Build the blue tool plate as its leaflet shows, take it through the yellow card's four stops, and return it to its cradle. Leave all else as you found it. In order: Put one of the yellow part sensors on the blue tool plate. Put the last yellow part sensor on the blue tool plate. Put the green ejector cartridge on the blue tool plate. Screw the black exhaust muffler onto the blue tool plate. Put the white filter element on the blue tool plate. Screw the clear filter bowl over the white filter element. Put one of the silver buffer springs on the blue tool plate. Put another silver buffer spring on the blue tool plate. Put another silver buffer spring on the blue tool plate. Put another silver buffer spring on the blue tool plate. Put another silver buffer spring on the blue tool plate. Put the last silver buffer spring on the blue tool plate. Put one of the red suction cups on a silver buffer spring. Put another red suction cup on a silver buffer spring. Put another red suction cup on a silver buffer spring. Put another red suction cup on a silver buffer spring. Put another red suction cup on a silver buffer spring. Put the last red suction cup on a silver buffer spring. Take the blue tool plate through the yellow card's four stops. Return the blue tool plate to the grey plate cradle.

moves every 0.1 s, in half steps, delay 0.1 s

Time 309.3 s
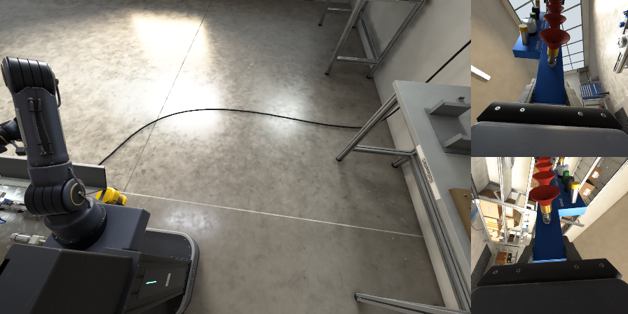C560 R275632320445479419540409496050e362588362 L263631218464479591459591505050e344644115

R499512469496500460500 L499510472494500461500
R499512469497500462500 L500510471494500461500
R499512469497500462500 L500512471496500460500
R502512470496500460500 L500512471496500460500
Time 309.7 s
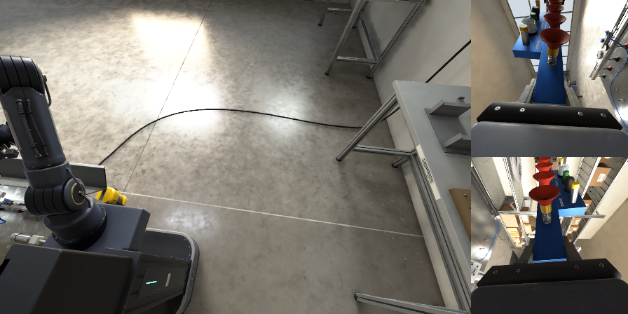C560 R274635314441493420513401499050e361582356 L262635211460493591486599501050e351627116

R502512470496500460500 L502510473496500460500
R503512472496500460500 L503510472496500460500
R503512475495500463500 L503508475495500463500
R503510475495500463500 L502508477497500462500
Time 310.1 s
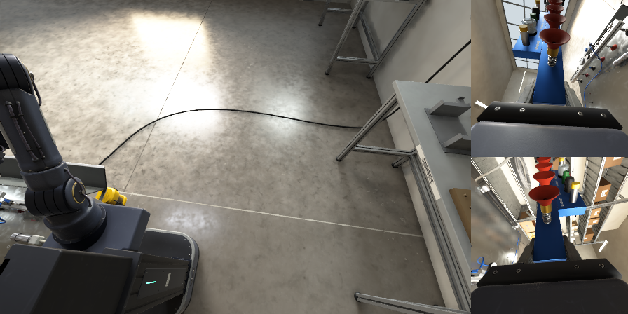C560 R274638308441507420485401502050e361577349 L262638205460508591515599498050e354610122

R502510477497500462500 L502508477497498462500
R505508478497500462500 L503508479497498462500
R506508480497500462500 L503506479497498462500
R504508481497500462500 L503504482497498462500
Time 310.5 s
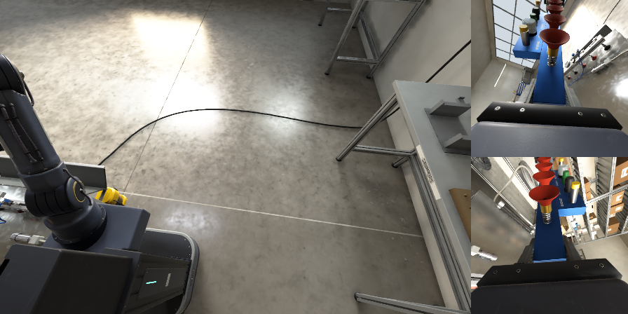C560 R274641303445521419458410505050e361573345 L262641200465522591542591495050e353597129

R505506485497500462500 L502502484497498462500
R506506487496500460500 L502502489497498462500
R506504491497500462500 L503502491497498462500
R506502491495500463500 L505500492497498462500
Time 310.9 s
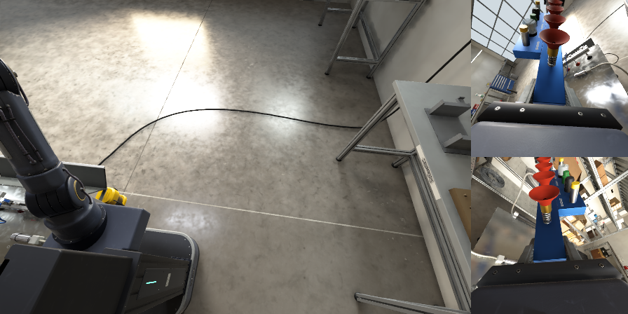C560 R275643300453533418434425508050e361572342 L263643197473534590566575492050e349588136

R507500496497500462500 L504498495497498462500
R506500498497500462500 L503498498497498462500
R507498500496500464500 L503498501498498463500
R507498500496500464500 L504498500498498463500
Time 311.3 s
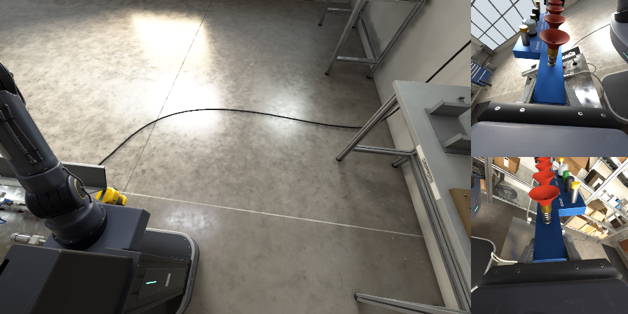C560 R276644299464542417415448510050e359571342 L263644196484543589584553490050e344584140

R507498500497500462500 L504496500497498462500
R507498500497500462500 L504496500497498462500
R507498500497500462500 L504496500497498462500
R507496500497500462500 L506496498497498462500
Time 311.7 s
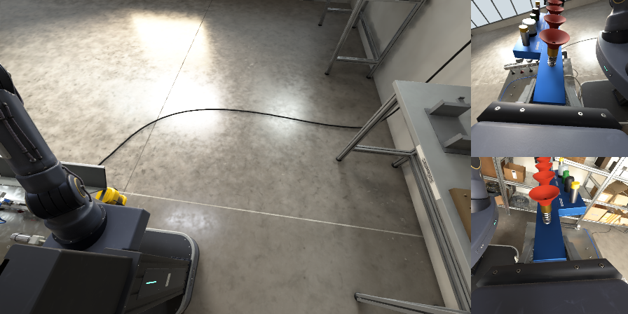C560 R277645299476548415404474512050e356573343 L264644196497549587596527488050e338583142

R507496500498500463500 L506496498498498463500
R507496500497500466500 L504496500497498466500
R506496501499500479500 L503494501499498479500
hold
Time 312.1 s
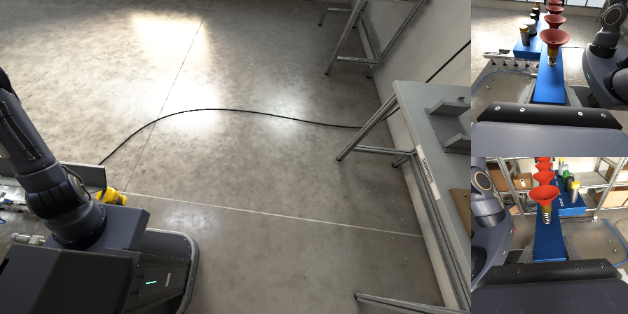C560 R278645298490550414401500512050e351574345 L265644196510550586599500488050e332585142

L503494501
R503496501501500502500
R503496501
B497500505
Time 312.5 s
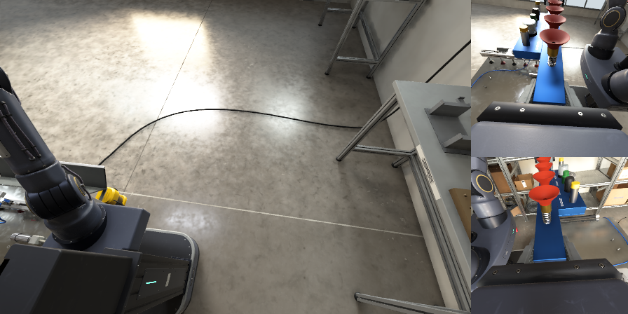C560 R278645298490550414401501512050e351575345 L265644196511550586599499488050e332585142

B490500513
B482500523
B475500533
L504494500502498503500 B470499542
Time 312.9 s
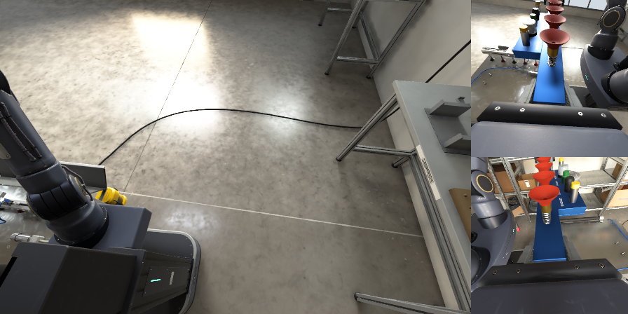C560 R280645293494550413400501508050e351575344 L273644191507550586600499492050e339585140

B463499551
B457498558
B452498564
B447497571
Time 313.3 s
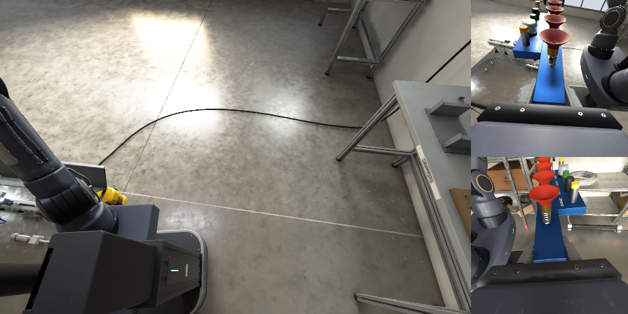C560 R290645278507550414400501492050e353575339 L298644175494550586600499508050e369585136

B444497575
B441496579
B440496582
B437496587
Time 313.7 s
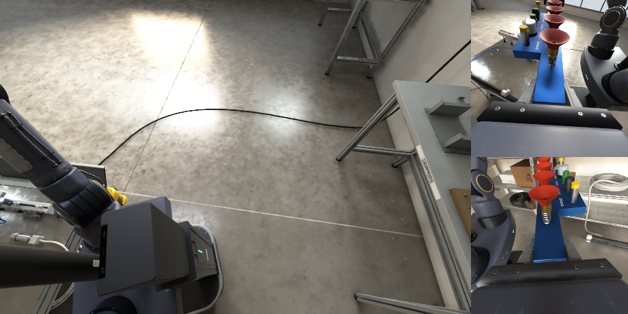C560 R309645258526550417404501471050e356575332 L340644160475550583596499530050e416585137

B437496585
B437496584
B440496581
B442497579
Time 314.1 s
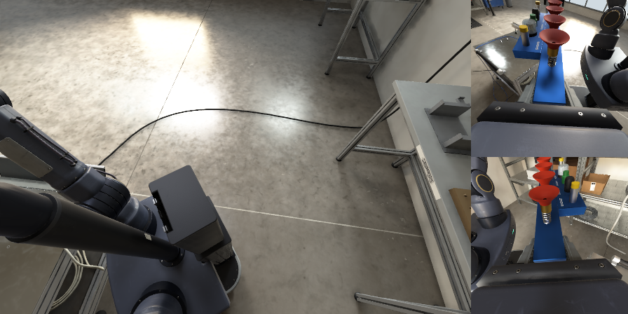C560 R335645242545550426415501448050e362575325 L389644154455550574585500552050e468585151

R499498503500500500500 B444497576
B449497569
L498496501501498502500 B452497565
L499494503 B459498557
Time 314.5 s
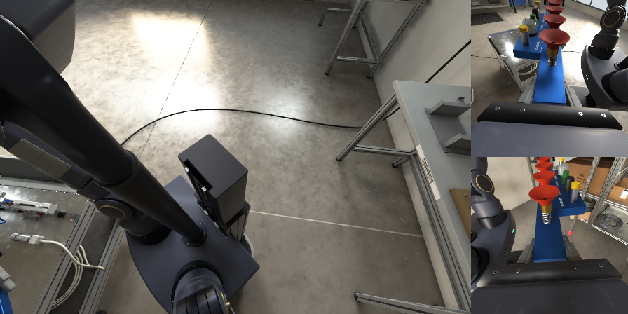C560 R359645233560550438428501431050e369575320 L431644159441550563572499569050e510585173

B465499548
B470500540
B477500531
B485500520
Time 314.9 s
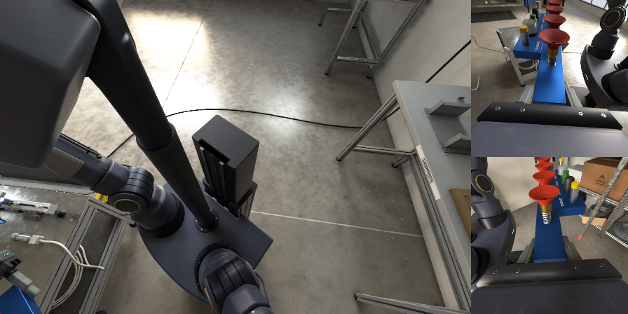C560 R376645231568550446437501422050e373575318 L456644166433550555563499578050e535586192

B492500511
B496501506
B495504509
B490509518
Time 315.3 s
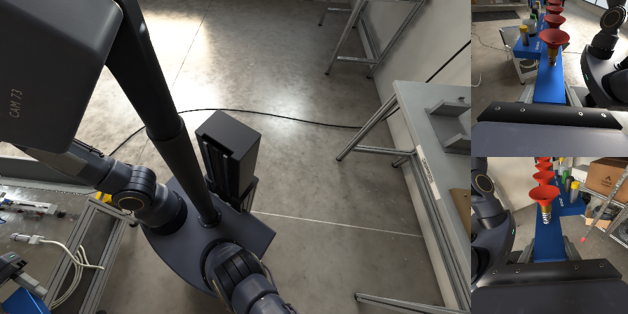C560 R379645230570550449440502420050e375575317 L462645168431550552560499580050e542586199

R506494506498500501500 B483513528
L507494503499498506500 B477517538
R504494502 B472521546
B467525555
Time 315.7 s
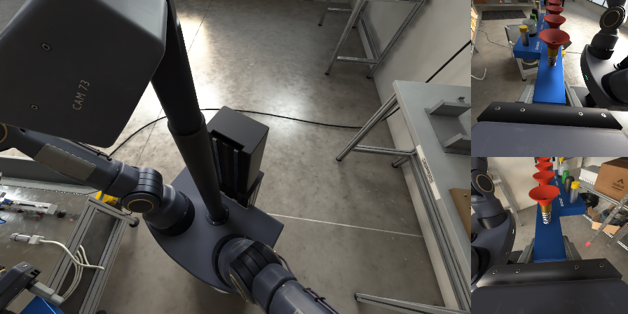C560 R394645225574550455447501415050e381575312 L482644171427550546553499585050e556585207

B462528563
R505494504 B459529568
B455532575
B452534579
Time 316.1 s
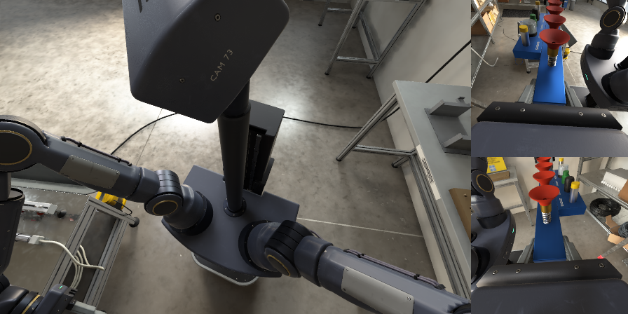C560 R426645218581550469464501407050e396575302 L522645181419550531536499593050e586585229

B451535581
R499496503499500498500 B449536584
B448536586
L499494503498498504500 B447536586
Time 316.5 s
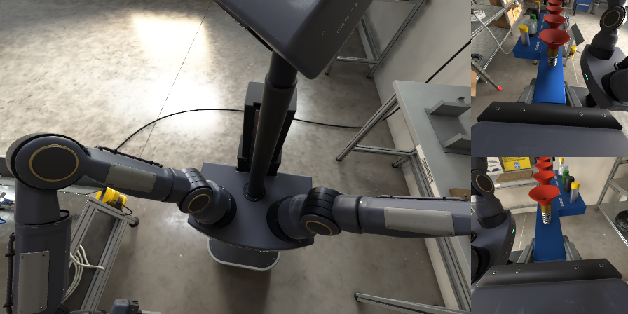C560 R467645218586550489487501401050e418575293 L570645205414550512513499599050e620585266

B448536585
L499492503498498504500 B451534580
B453533577
B456531573
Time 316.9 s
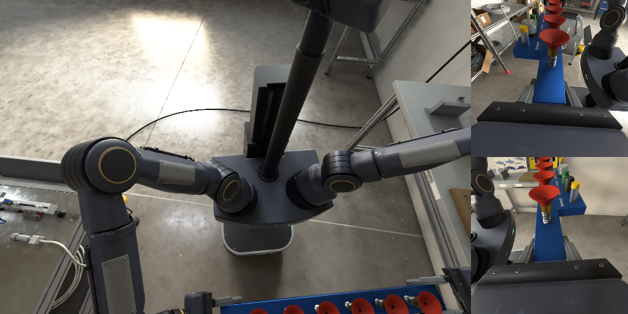C560 R508645229586550510511501401050e442575289 L610644240414550491489499599050e645585312

L497494502498498504500 B460529567
B463527562
R497496502498500497500 L498494501 B469523552
B474519543
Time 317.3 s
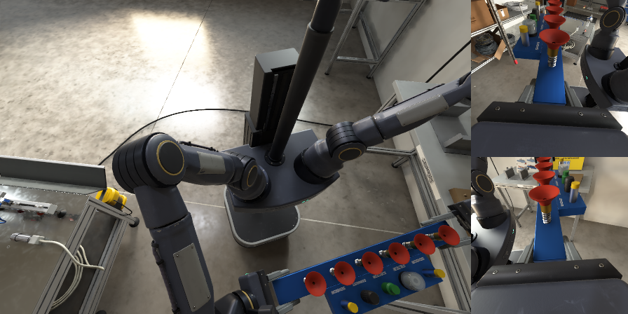C560 R538645244583550526530501405050e463575290 L636644274417550475470499595050e657585353

R494496499 B480515534
B485512526
B491508516
B497504507
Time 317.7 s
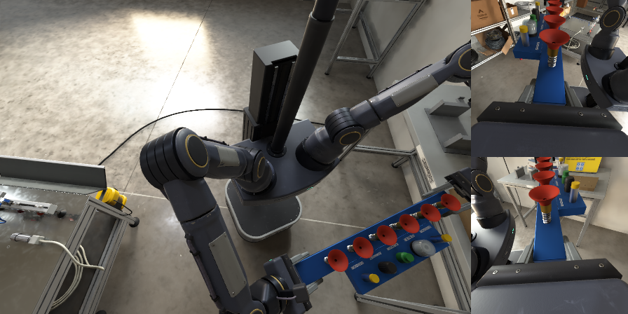C560 R551645253580550534538501408050e473575292 L646644292420550467462500592050e660586375

B502504506
B506508513
B509515524
B512521534
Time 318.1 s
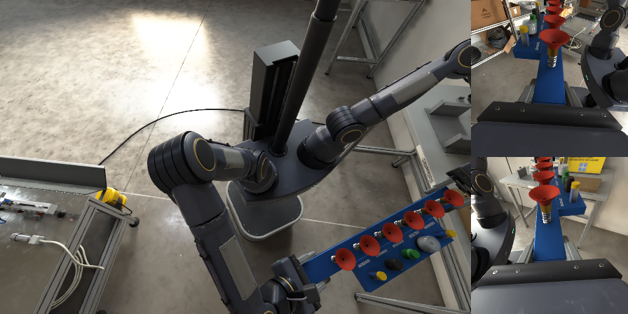C560 R556645252579549536541501409050e477575291 L650644295421550464459500591050e662586379

R503494505498500497500 B515527542
B519533552
B521539560
B523543566
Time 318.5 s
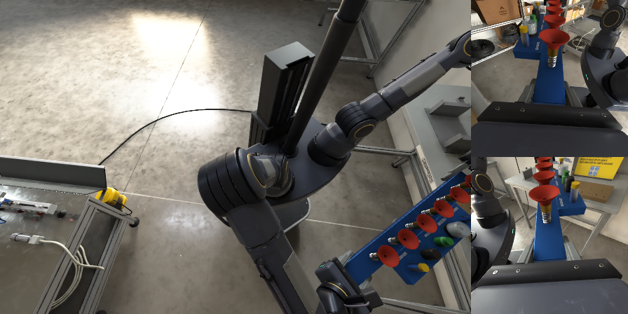C560 R584645254574549546553501415050e498575282 L672644308426550454447500585050e671586392

R499494503498500497500 B524547572
L500494504499498503500 B526549576
L499494503 B527551580
B528554583
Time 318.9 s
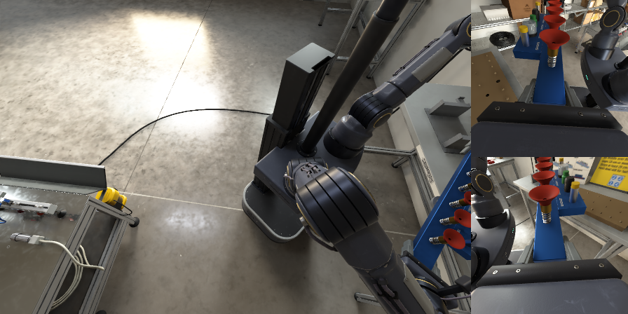C560 R629645263562550561570501428050e537575273 L703644335438550440430500572050e684585415

B528556586
B528556586
B528554584
B527552581
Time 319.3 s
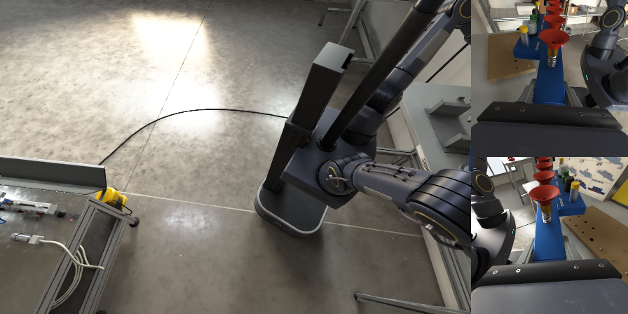C560 R676645285545550574585501447050e585575273 L731644373454550426415499553050e692585446

B527551579
B525549575
B523544567
R494494499498500494500 B521539561
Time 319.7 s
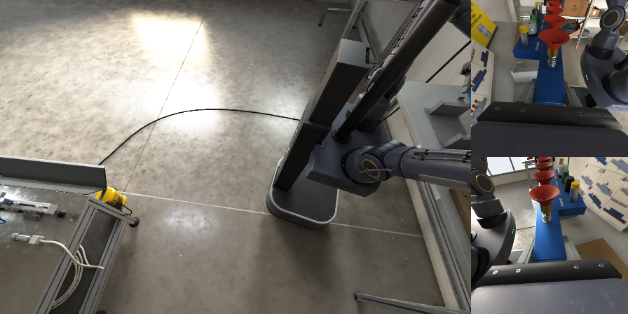C560 R713645315528550582595501467050e627575282 L747645412471550418405499533050e693585476

B519535555
B516529545
R495496496500500496500 B513524537
B510517529
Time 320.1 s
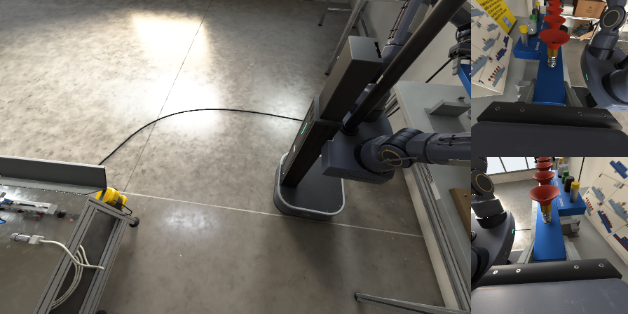C560 R734645339516550585598500482050e656575295 L752644441484550415402500518050e689585496

B507511519
R497496495
hold
hold
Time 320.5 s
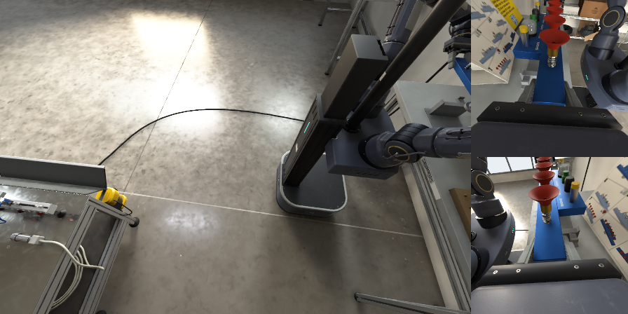C560 R739645347512550586599501486050e665575301 L753644449488550414401500514050e687585504

hold
hold
hold
hold
